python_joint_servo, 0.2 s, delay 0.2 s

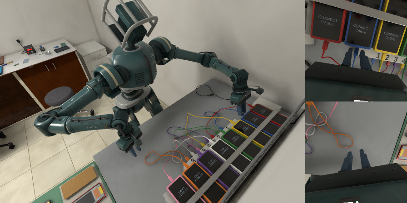R joints 62 86 -62 131 83 -83 36, 351 -336 121, 16 3 -99, 15 -99 -1, 23. L joints 74 32 -66 75 63 -84 28, 628 196 122, 34 -5 -94, -17 -99 0, 23. Torso joints 377. Base. Camera 714 -515 766, -56 50 -66, 73 68 -10
right.servo_j([1.076, 1.505, -1.086, 2.285, 1.449, -1.445, 0.632])
right.gripper.move(0.023)
left.servo_j([1.295, 0.553, -1.149, 1.304, 1.099, -1.461, 0.494])
left.gripper.move(0.023)
torso.move(0.377)
base.move(0.000, 0.000, 0.000)

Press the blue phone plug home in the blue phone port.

left.servo_j([1.294, 0.554, -1.149, 1.307, 1.099, -1.462, 0.495])
left.gripper.move(0.000)
